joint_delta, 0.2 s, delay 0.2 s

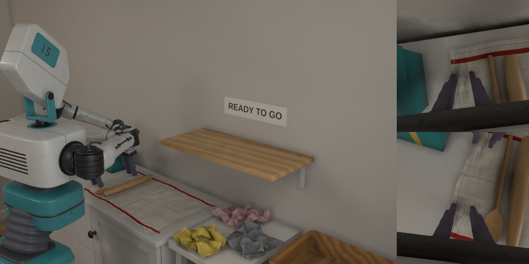R joints 88 -15 -101 80 -112 84 103, 436 143 57, 37 -4 -93, -9 -100 0, 34. L joints 103 12 -127 67 -72 54 36, 623 96 56, 24 -5 -97, -22 -97 0, 32. Torso joints 301. Base. Camera -827 -1206 839, 81 51 -29, 53 -85 -1

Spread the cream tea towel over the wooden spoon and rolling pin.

R497503500498502497496494 L497502500502499495501494 B500500500
